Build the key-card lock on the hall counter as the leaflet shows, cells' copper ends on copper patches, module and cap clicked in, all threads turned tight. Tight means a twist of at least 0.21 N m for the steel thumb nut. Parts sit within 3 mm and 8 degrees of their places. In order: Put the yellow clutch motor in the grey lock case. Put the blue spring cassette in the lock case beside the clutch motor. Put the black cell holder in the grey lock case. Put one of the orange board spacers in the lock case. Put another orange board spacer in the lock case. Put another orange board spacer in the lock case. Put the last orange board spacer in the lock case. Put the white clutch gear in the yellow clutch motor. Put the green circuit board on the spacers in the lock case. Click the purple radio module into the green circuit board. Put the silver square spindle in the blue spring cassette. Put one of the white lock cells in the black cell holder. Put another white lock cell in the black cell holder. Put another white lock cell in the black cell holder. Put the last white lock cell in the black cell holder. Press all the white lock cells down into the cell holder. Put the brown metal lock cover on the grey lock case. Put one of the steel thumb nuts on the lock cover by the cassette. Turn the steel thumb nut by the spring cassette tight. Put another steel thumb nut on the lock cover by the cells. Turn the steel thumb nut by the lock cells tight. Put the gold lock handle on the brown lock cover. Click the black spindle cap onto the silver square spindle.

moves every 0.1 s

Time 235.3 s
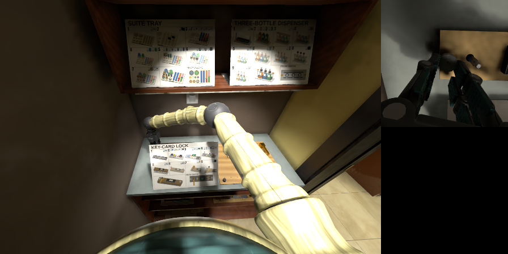C541 R433691417500600500598500479026e529582367

R500505500
R500505500
R500505500e500507500
R500504499
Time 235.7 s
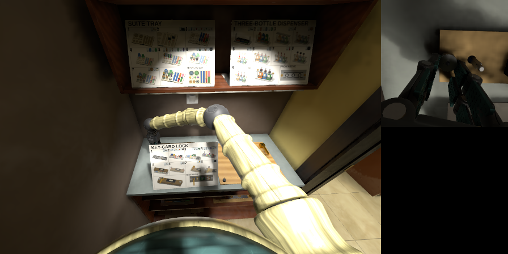C541 R433694417500600500598500479026e529584367

R500502500
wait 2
R500500500500500500510
R500500500500500500508
hold
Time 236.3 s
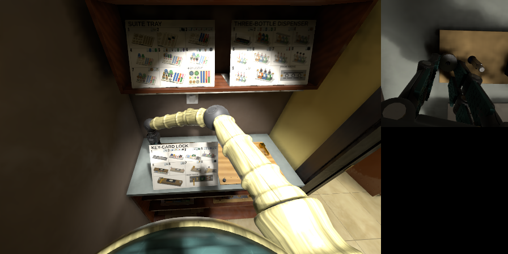C541 R433694417500600500598500479026e529585367

hold
hold
hold
R500500499
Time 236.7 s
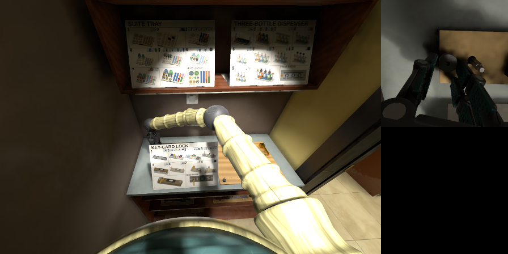C541 R433694417500600500598500479034e529585367

hold
hold
hold
R501499504
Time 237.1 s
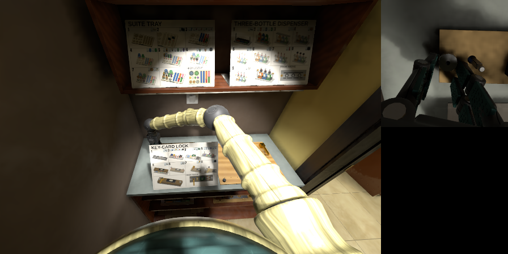C541 R433694417500600500598500479034e529585367

R501497508
R501498510
R502499509
R502500505
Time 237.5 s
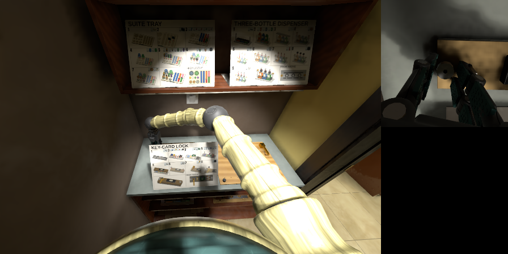C541 R434694421500600500598500479034e528586367

hold
R500500500
hold
R500500500500498500497
R500500500500490500500
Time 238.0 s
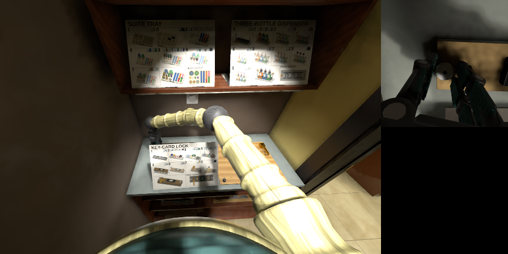C541 R434694421500600500598500482031e528586367

R500500499500479500500e501505501
R499500500500469500500
R500500502500462500500
R499500502500459500500e500507500
